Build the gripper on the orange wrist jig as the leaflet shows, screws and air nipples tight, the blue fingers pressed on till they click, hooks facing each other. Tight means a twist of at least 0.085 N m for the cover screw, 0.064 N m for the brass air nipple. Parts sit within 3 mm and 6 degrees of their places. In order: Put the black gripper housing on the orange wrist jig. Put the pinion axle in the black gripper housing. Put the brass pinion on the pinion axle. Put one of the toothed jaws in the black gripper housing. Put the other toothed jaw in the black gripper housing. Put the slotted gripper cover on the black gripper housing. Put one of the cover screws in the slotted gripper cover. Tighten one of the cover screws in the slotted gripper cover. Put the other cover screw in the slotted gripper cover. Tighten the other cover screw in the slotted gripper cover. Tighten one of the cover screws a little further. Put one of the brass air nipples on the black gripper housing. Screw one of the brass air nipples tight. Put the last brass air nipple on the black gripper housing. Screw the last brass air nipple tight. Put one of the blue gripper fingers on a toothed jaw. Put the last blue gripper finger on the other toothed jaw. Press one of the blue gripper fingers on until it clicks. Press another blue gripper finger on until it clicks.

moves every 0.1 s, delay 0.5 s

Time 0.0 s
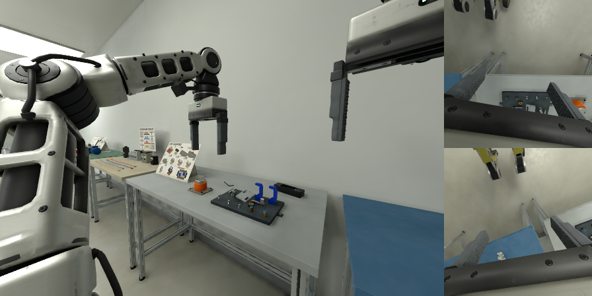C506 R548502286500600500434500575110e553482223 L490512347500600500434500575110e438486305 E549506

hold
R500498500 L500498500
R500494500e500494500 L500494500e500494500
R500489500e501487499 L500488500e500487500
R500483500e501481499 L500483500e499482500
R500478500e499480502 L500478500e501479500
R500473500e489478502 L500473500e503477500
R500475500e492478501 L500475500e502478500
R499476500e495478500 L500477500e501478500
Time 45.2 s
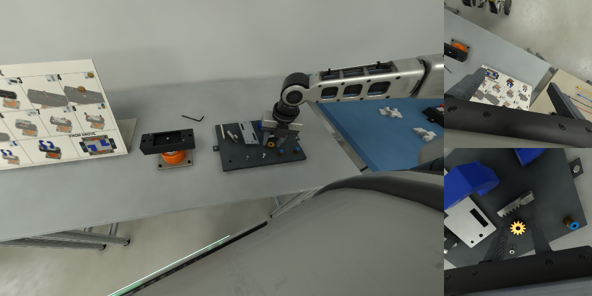C555 R545609332500600500599500485039e606528306 L383493257500600500408500460110e407468196 E477554

hold
hold
R499497499
R494485499
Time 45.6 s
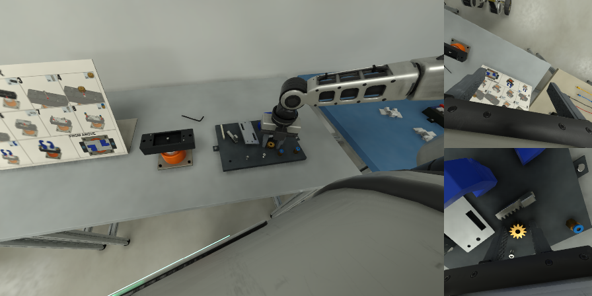C555 R544610332500600500599500485026e606528306 L383493257500600500408500460110e407468196 E477554

R486473499
R470469498
R456472496500499500500e472488527
R448478495e462485533
R447482495500499500500
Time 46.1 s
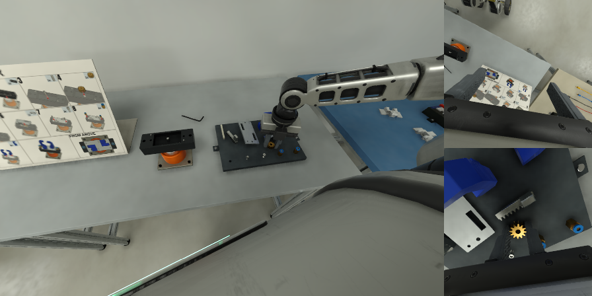C555 R544609331500600500599500485026e606528306 L383493257500600500408500460110e407468196 E477554

R446483495
R445484494500499501500
R445484494500498501500
R445484495e448489516
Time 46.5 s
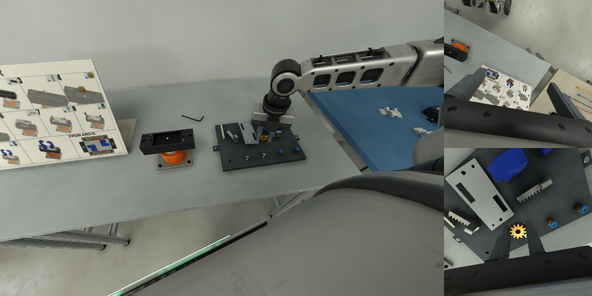C555 R527596330501600500599500485026e595523316 L383493257500600500408500460110e407468196 E477554

R446483495500499500500e447489512
R445483495500499500500e447491508
R445484495e446491503
R445485495500498501500
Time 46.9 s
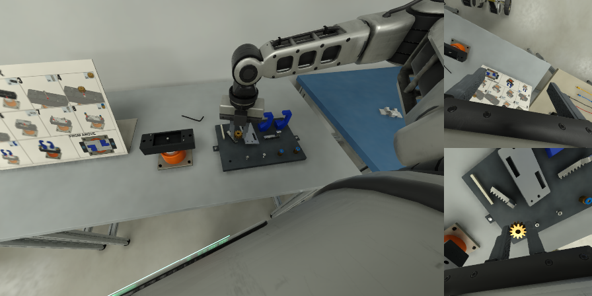C555 R504589327500600500599500487026e574519327 L383493257500600500408500460110e407468196 E477554

R445490495
R448499495
R463512496
R479521498
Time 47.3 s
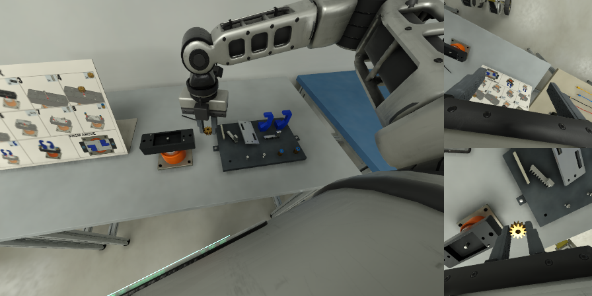C555 R483583325501600500599499488026e551515330 L383493257500600500408500460110e407468196 E477554

R492517500
hold
hold
hold
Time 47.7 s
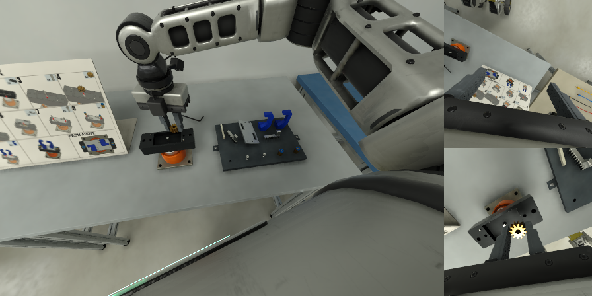C555 R460581322500600500600500490026e531516327 L383493257500600500408500460110e407467196 E477554

R501504501500499500500
R501508501
R500510500e499503500
R500509500e499502500
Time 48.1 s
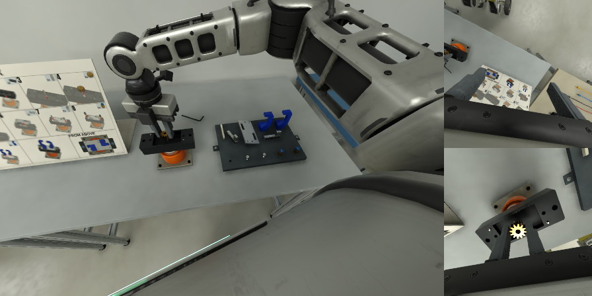C555 R458585322500600500600500490026e529519327 L383493257500600500408500460110e407467196 E477554

R500508500e499502500
R500508500
R500505500
hold
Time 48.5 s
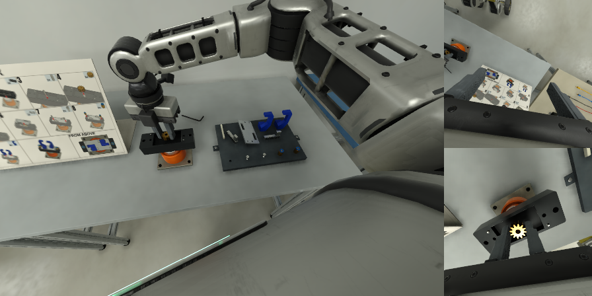C555 R458588322500600500600500491026e529520327 L383493257500600500408500460110e407468196 E477554

hold
R500501500500500500510
R500501500500500500509
hold
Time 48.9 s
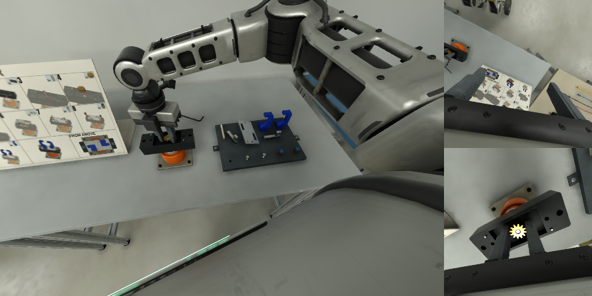C555 R458591322500600500600500491026e528521327 L383493257500600500408500460110e407468196 E477554

hold
R501492500500499500500
R504479501
R516475504500496500500
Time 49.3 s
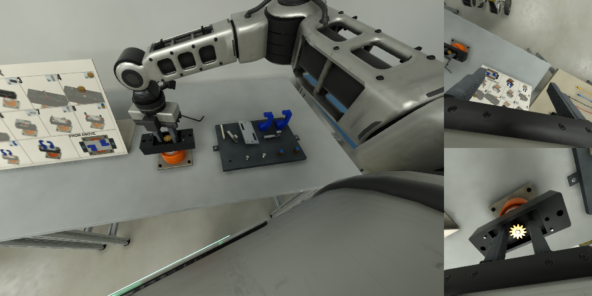C555 R458591322500600500600500491035e528521327 L383493257500600500408500460110e407468196 E477554

R533481508500491500500
R546491511500486500500e546492507
R550499513500484500500e548495504
R551504513500483499500
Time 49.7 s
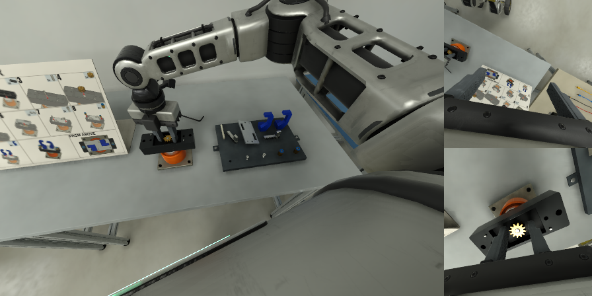C555 R458587323500600500600500492035e530520327 L383493257500600500408500460110e407468196 E477554

R551506512500483499500
R550507512500483499500
R550509512499483500500
R548513512499483500500e545506489
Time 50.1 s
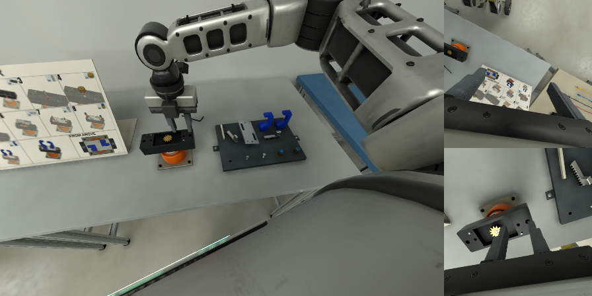C555 R478582328499600501599501513035e547516330 L382493257500600500408500460110e407467196 E477554

R546520511500484499500e539507488
R535525509500487499500
R521527505500492500500
R509521502500496500500
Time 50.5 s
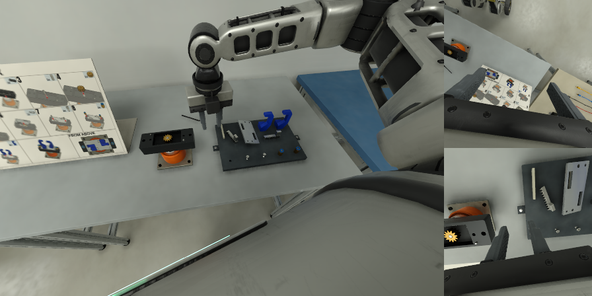C555 R497585333499600500594501534035e568518328 L383493257500600500408500460110e407467196 E477554

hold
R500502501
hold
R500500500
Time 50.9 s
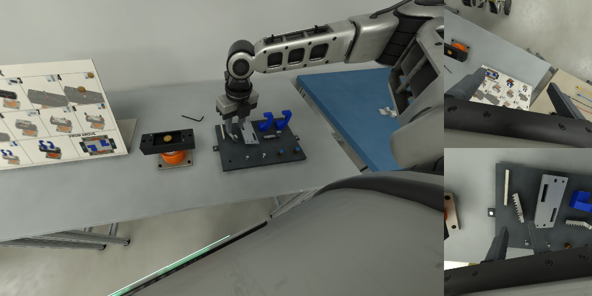C555 R512595336500600500586501551035e581523324 L383493257500600500408500460110e407468196 E477554

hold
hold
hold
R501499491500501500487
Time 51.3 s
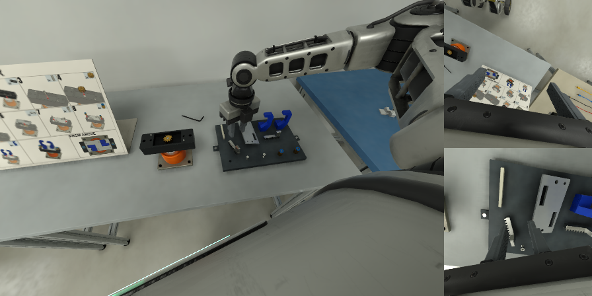C555 R512598337500600500585500553035e581524324 L383493257500600500408500460110e407468196 E477554

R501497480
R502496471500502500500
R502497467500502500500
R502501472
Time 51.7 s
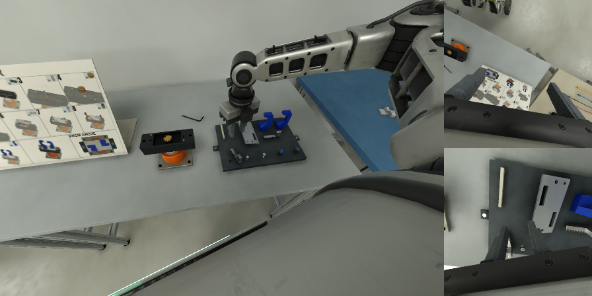C555 R513598336500600500585500552035e581524324 L383493257500600500408500460110e407468196 E477554

R502504481500501500500
R501504490e501498500
hold
hold
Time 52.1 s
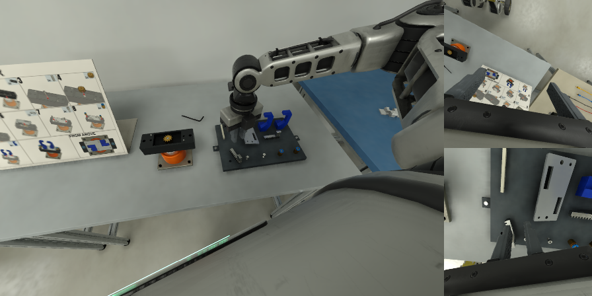C555 R513596326500600500586500550022e583524323 L383493257500600500408500460110e407468196 E477554

hold
R501504492
R502508484
R502513486500501500500
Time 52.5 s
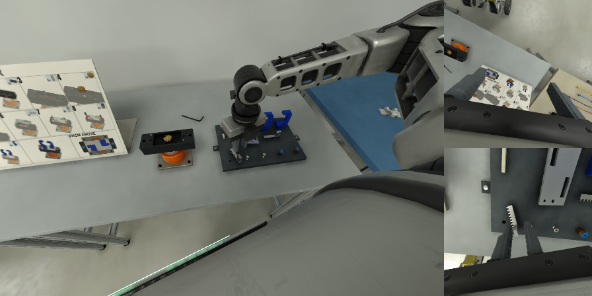C555 R514597320500600500587500549022e584524323 L382493257500600500408500460110e407468196 E477554

R501516493
R500516498
R500514500
R500509500
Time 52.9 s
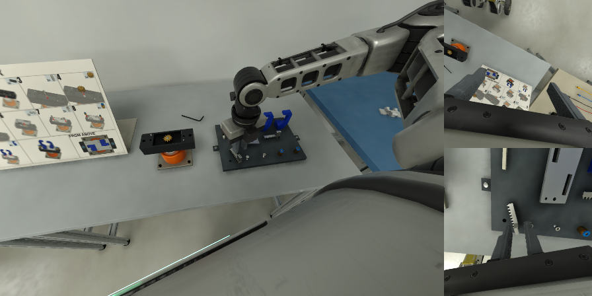C555 R514599317500600500587500550022e584525323 L383493257500600500408500460110e407468196 E477554

hold
hold
hold
R500499500500500500478
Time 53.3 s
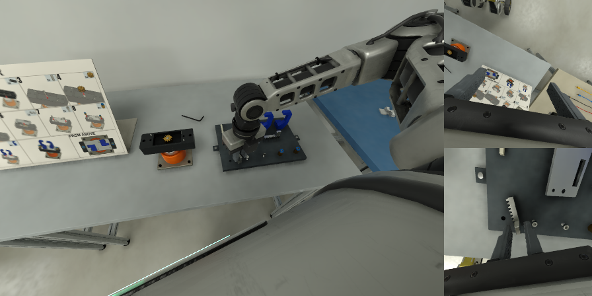C555 R515606315500600500587500549022e583528324 L383493257500600500408500460110e407468196 E477554

hold
R500500500
hold
R498492500500501500500
R495478500500504500500
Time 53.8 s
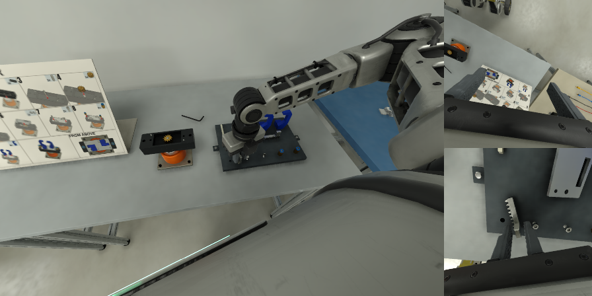C555 R515606315500600500587500549017e582528324 L383493257500600500408500460110e407468196 E477554

R486467501500513500500
R473463501500526500500e477482509
R462465502500535500500e465482513
R455470501500540500500e457486513
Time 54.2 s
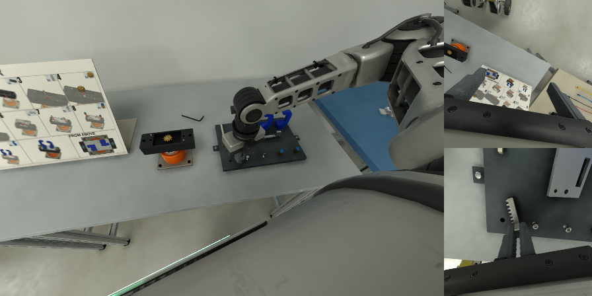C555 R514605315500600500588500548008e582528324 L383493257500600500408500460110e407468196 E477554

R452475501500542500500e453488511
R451478501500543500500e451487507
R451477502500543500500e452485503
R451477502500543500500e452486499
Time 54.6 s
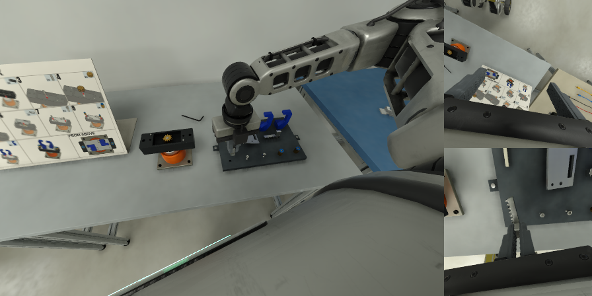C555 R502589316500600501600500510008e574522327 L383493257500600500408500460110e407468196 E477554

R450477502500543501500e453487496
R450479501500542501500e454488493
R451488501501541500500
R453503501501539500500
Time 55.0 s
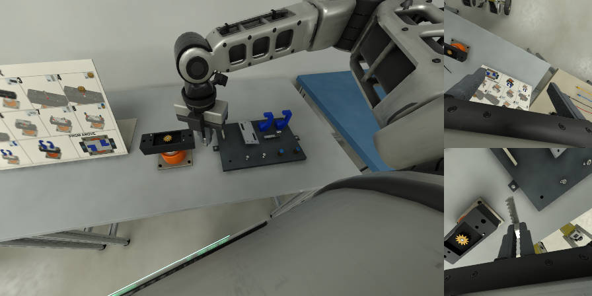C555 R483581316501600500590500456008e553516330 L383493257500600500408500460110e407468196 E477554

R463517501500531501500
R480526501500519501500
R494523502500509501500
R500512501
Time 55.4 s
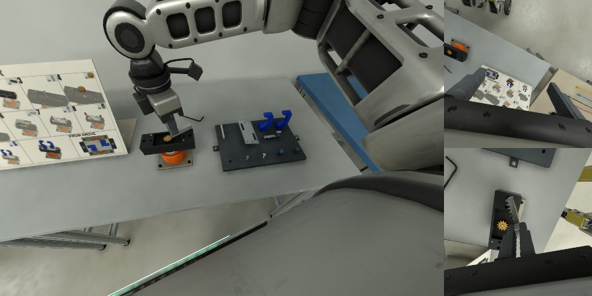C555 R462573316501600500547500412008e533511327 L383493257500600500408500460110e407468196 E477554

hold
hold
hold
R500503501493500498500
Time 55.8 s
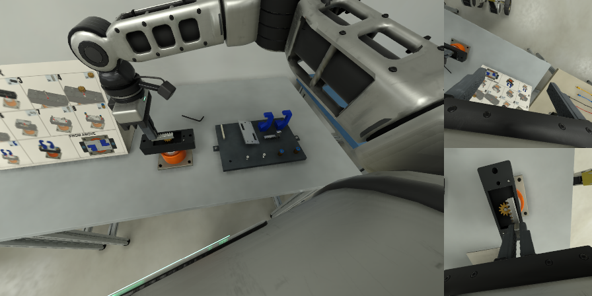C555 R452581316500600500517500401008e523516324 L383493257500600500408500460110e407468196 E477554

R500505501485500497500
R500505501481500497500
R500504501482500497500e494514498
R500503500488500498500
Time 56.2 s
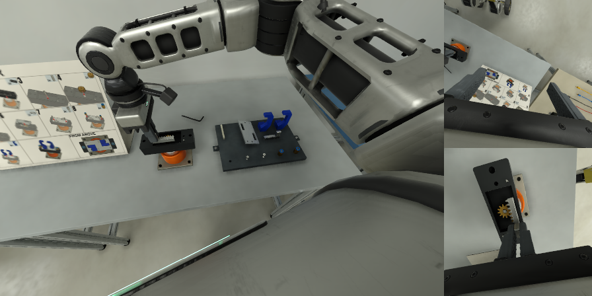C555 R452582316500600500517500401008e523516325 L383493257500600500408500460110e407468196 E477554

R500502500496500500500
R500501501503500501500
R500501502506500501500
R500501500511500502500
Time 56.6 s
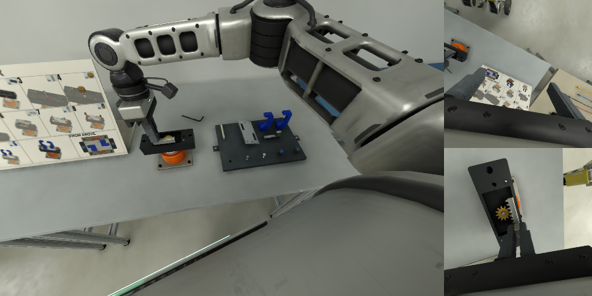C555 R452583317505597476516475404008e521523324 L382493257500600500408500460110e407468196 E477554

R500502499515500502500
R500503498516500502500
R500505498514500502500
R500507498508500502500
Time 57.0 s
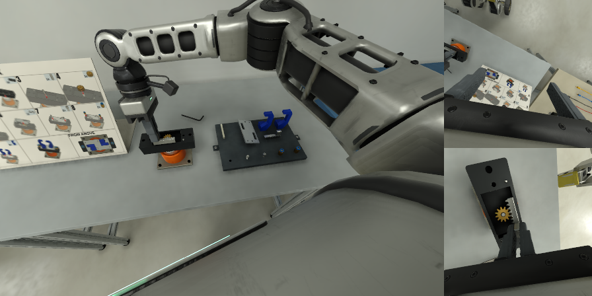C555 R452584317504597476516476404008e521522324 L383492257500600500408500460110e407467196 E477554

R500507499503500501500
hold
R500502500
hold
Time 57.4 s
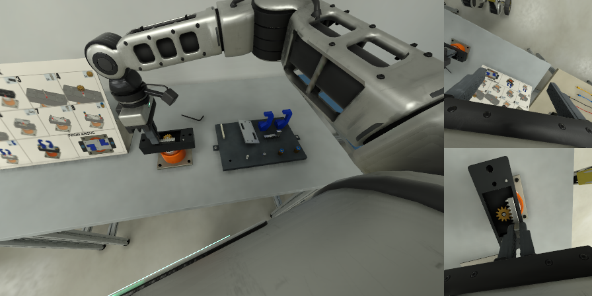C555 R452585317501600497517497401008e522518325 L383492257500600500408500460110e407467196 E477554

hold
R500502500500500500510
hold
hold
